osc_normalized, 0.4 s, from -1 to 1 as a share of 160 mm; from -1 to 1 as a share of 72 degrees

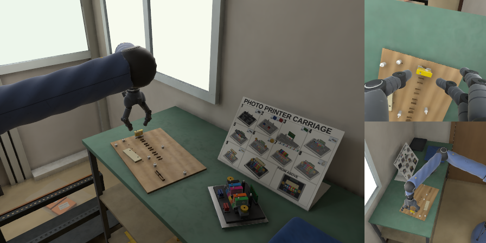R 485 -903 83, 1 -2 -100, 32 -95 2, 83, tips 0 -42 177, 15 90 178, -15 37 178. Base. Camera -692 -567 736, 79 -39 -47, -45 -89 -1

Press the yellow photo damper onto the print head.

[0.005, 0.010, -0.135, 0.000, 0.000, 0.000, -0.09, 0.000, 0.000, 0.000, 0.000, 0.000, 0.000, 0.000, 0.000, 0.000, 0.000, 0.000, 0.000]
